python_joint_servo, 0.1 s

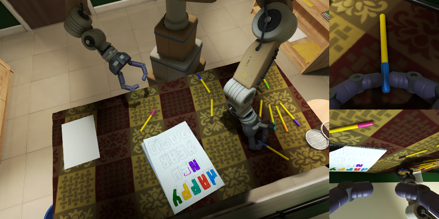R joints 56 9 -67 62 -48 3 -42, 449 76 150, 8 80 -60, -97 20 14, 25, tips 0 -21 130, 0 21 131. L joints 64 34 -122 49 -52 -33 -73, 404 597 3, 13 68 -72, 98 -20 -1, 4, tips 0 12 131, 0 -9 131. Torso joints 553. Camera 753 387 734, -37 -27 -89, -48 88 -6
right.servo_j([0.984, 0.149, -1.172, 1.081, -0.838, 0.045, -0.737])
right.gripper.move(0.025)
right.move_thumb(0.000, -0.021, 0.130)
right.move_index(0.000, 0.021, 0.131)
left.servo_j([1.114, 0.597, -2.129, 0.856, -0.904, -0.574, -1.267])
left.gripper.move(0.004)
left.move_thumb(0.000, 0.012, 0.131)
left.move_index(0.000, -0.009, 0.131)
torso.move(0.553)

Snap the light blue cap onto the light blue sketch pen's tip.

left.servo_j([1.112, 0.596, -2.128, 0.855, -0.903, -0.573, -1.267])
left.gripper.move(0.006)
left.move_thumb(0.000, 0.014, 0.131)
left.move_index(0.000, -0.011, 0.131)
